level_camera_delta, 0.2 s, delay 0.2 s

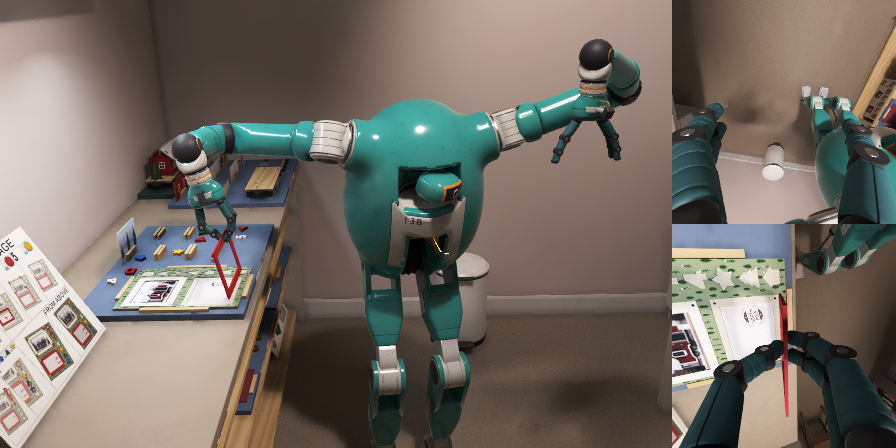R -304 583 1480, 27 96 -1, 96 -28 -3, 0, tips 0 -7 145, 12 9 146, -12 9 147. L 587 410 1490, 0 100 0, -99 0 -13, 126, tips 0 75 145, 12 -74 147, -12 -74 147. Base. Camera 745, -1 35 93, 100 3 0

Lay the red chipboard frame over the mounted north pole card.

R499519500496497500500t500512495i500492497m500489495 B500500500
